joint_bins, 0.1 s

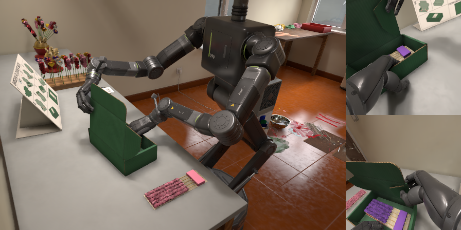R joints 50 13 -21 58 76 -65 -2, 615 -55 945, -21 73 -65, 93 36 9, 3, tips 14 44 119, 22 62 124, 4 63 124, -13 63 122, -27 64 110. L joints 49 23 -87 98 4 -62 100, 458 -25 781, 14 -32 -94, -99 -5 -13, 19, tips 15 -30 124, 21 -66 126, 4 -63 125, -13 -66 121, -28 -66 109. Torso joints 324. Base. Camera 732 873 1439, -40 -77 -50, -90 43 6

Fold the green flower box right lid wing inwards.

128 128 128 128 128 128 128 13 127 127 129 127 128 129 128 128 128 128 130 129 128 130 128 128 128 128 128 128 128 128 11 128 128 128 128 128 128 128 128 128 128 129 128 128 128 128 128 128 128 128
